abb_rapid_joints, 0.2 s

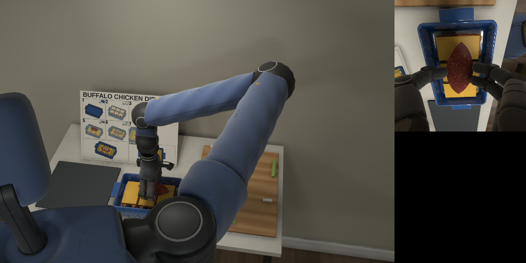R joints 90 46 -115 113 -66 -10 5, 646 -259 90, 0 1 -100, -87 50 0, 48, tips 0 -38 161, 15 33 161, -15 33 161. Torso joints 886. Camera -334 -163 1332, 69 -19 -70, -28 -96 -2
MoveAbsJ [89.9,45.8,-115.4,113.2,-66.2,-10.0,5.4], vmax, fine, tool0;
g_MoveTo 48.2;
Set_thumb [0.0,-37.6,160.8];
Set_index [15.2,33.0,160.6];
Set_middle [-15.2,33.2,160.6];
Set_torso [885.8];

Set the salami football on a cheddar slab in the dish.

MoveAbsJ [90.0,43.8,-115.2,112.6,-66.1,-9.9,1.9], vmax, fine, tool0;
g_MoveTo 33.7;
Set_thumb [0.0,-25.7,156.8];
Set_index [15.2,23.1,156.5];
Set_middle [-15.2,23.2,156.4];
Set_torso [884.4];
